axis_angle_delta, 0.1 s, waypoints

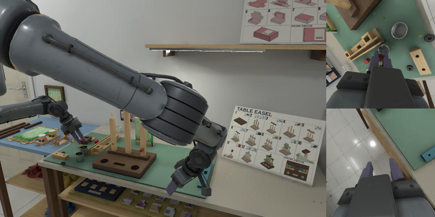R 513 -233 101, 0 53 -85, 100 0 0, 49. L 451 407 93, 38 -17 -91, -85 31 -42, 15. Base. Camera 3 -685 605, 67 68 -29, 71 -70 0

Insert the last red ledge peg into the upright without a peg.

right position: -0.1 0.1 -0.1; rotation: -0.13 -0.97 -0.21 0.4
left position: 1.2 -3.5 0.5; rotation: -0.21 -0.44 -0.87 9.2; gripper: 0.0
base: 0.0 0.0 0.0
